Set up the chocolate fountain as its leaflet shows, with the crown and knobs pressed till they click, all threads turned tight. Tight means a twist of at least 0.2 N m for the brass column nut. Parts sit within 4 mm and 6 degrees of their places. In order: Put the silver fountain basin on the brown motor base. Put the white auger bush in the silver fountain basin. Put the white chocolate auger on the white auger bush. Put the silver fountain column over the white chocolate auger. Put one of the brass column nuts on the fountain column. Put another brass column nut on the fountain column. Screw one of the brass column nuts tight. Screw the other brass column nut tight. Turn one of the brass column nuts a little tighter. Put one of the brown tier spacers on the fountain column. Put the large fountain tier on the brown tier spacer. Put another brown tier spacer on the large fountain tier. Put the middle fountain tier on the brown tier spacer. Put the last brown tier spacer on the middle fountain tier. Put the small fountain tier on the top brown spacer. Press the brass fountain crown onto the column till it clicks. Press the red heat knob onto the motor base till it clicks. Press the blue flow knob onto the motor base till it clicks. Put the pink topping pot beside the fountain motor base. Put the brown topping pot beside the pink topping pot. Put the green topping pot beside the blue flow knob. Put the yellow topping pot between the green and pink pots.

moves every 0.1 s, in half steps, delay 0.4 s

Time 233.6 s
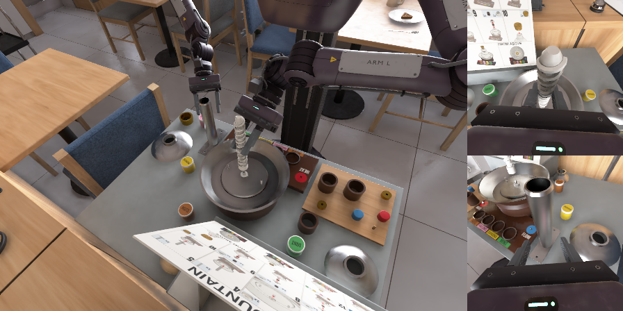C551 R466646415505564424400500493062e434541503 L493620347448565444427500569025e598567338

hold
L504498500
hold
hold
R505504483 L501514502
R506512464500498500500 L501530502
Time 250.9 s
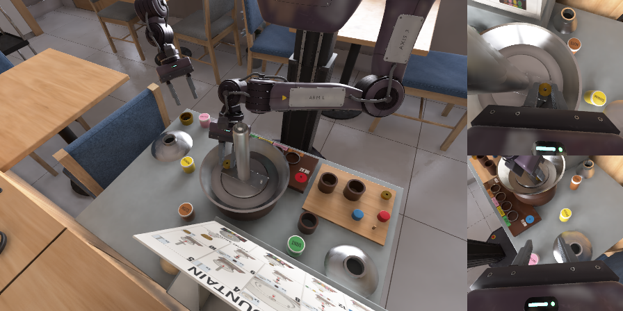C551 R451629413527582449412499452052e441535514 L483647356483587453406500534025e581600370

R523508417501470502500 L502500499
R522504449501450504500 L503494503
R521500469504440505500e476504406 L509470514
R519500476504438505500 L516446526
R519502476502438506500 L526430531
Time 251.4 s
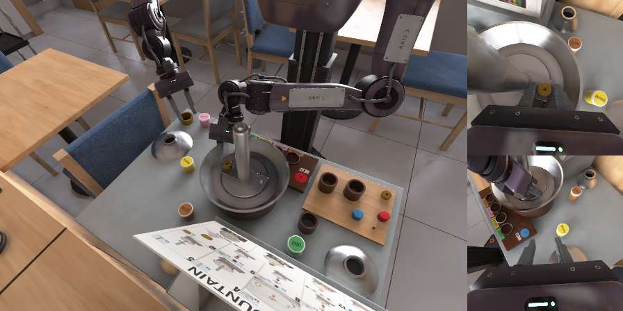C551 R454631392533582454418500443038e428541492 L483648356483587453406500534038e581600370

R521504477502438506500 L536428529
R524502472502438506500 L556438518
R529502462502444506500 L574454505500498500500
R552504438501466504500 L594476484500494500500
R576506417501488502500 L608498469499490498500
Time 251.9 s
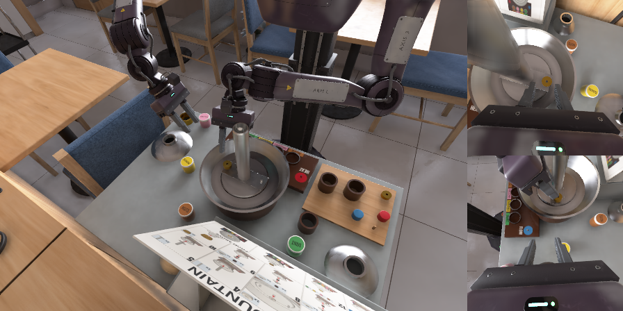C551 R459632384548585480464499407038e424541466 L488634362483587453406500534038e585603375

R588512414 L612518457499488498500
R587518423 L610528451500486500500
R565530450 L609534454500484500500
R542536474498500501500 L610536457497484499500
R519524493 L612536463497482499500
